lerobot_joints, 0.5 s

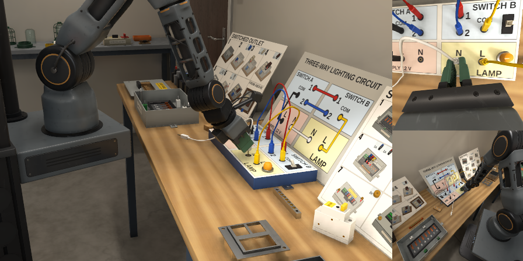R joints 45 34 125 115 25 -147, 432 -269 72, 62 -8 -78, -14 -99 -1, 11. Torso joints 564. Base. Camera -266 -1045 492, 54 77 -35, 82 -57 1
{"j1.pos": 44.9, "j2.pos": 33.8, "j3.pos": 124.8, "j4.pos": 114.8, "j5.pos": 25.0, "j6.pos": -147.1, "grip.pos": 11, "t1.pos": 564.5, "forward.pos": 0.0, "left.pos": 0.0, "turn_left.pos": 0.0}

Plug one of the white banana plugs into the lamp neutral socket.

{"j1.pos": 44.8, "j2.pos": 35.8, "j3.pos": 124.4, "j4.pos": 117.9, "j5.pos": 25.6, "j6.pos": -150.4, "grip.pos": 0, "t1.pos": 564.4, "forward.pos": 0.0, "left.pos": 0.0, "turn_left.pos": 0.0}
